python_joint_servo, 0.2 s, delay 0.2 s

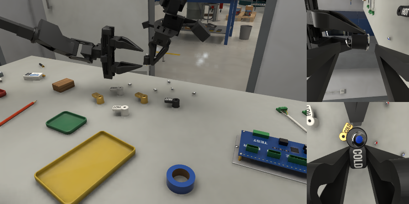R joints 33 33 62 16 76 110, 486 -125 124, -2 31 -95, 98 18 4, 16. L joints 43 46 74 118 42 -41, 482 -79 129, 20 -98 -9, 1 10 -100, 44. Camera -77 -329 331, 81 30 -50, 34 -94 0
right.servo_j([0.581, 0.584, 1.079, 0.277, 1.327, 1.916])
right.gripper.move(0.016)
left.servo_j([0.742, 0.800, 1.283, 2.063, 0.729, -0.723])
left.gripper.move(0.044)

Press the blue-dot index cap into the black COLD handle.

right.gripper.move(0.006)
left.servo_j([0.742, 0.818, 1.249, 2.029, 0.732, -0.683])
